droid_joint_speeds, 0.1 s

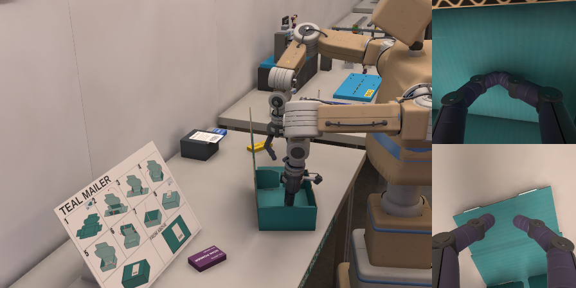R joints 102 23 -123 100 -66 4 -1, 385 -252 853, -1 -10 -99, -97 25 -2, 21, tips 0 -19 146, 0 18 147. L joints 91 3 -116 98 -55 -11 97, 352 38 816, 11 -18 -98, -8 98 -19, 0, tips 0 0 143, 0 -10 145. Torso joints 502. Base. Camera 353 1469 1662, 14 -91 -40, -99 -14 -3

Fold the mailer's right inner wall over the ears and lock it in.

[-0.05, -0.01, -0.20, -0.07, 0.08, -0.13, -0.75, 0.84, 0.000, 0.000, 0.000, 0.000, 0.000, 0.000, -0.01, 0.00, 0.00, 0.00, 0.00, -0.01, 0.00, 1.00, 0.000, 0.000, 0.000, 0.000, 0.000, 0.000, 0.002, 0.000, 0.000, 0.00]
